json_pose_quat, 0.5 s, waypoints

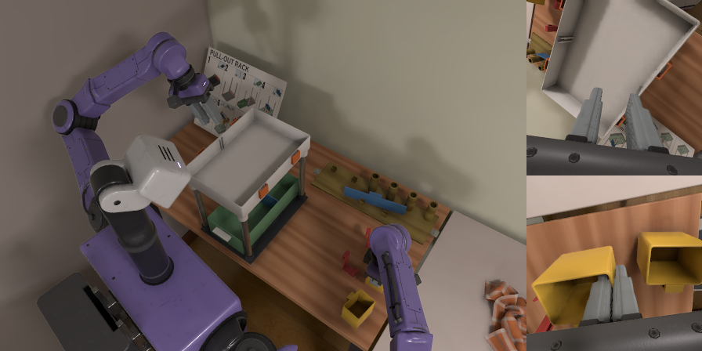R 502 -261 100, 0 0 -100, -99 -16 0, 6. L 402 264 435, 21 -30 -93, -44 82 -37, 30. Base. Camera -29 -449 1186, 41 49 -77, 72 -69 -5
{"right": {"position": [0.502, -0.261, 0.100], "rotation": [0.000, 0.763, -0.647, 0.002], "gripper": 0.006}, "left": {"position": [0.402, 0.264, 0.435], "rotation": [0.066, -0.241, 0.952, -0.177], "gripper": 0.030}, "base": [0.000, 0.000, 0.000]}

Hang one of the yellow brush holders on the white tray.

{"right": {"position": [0.437, -0.124, 0.229], "rotation": [0.001, 0.760, -0.650, 0.000], "gripper": 0.000}}
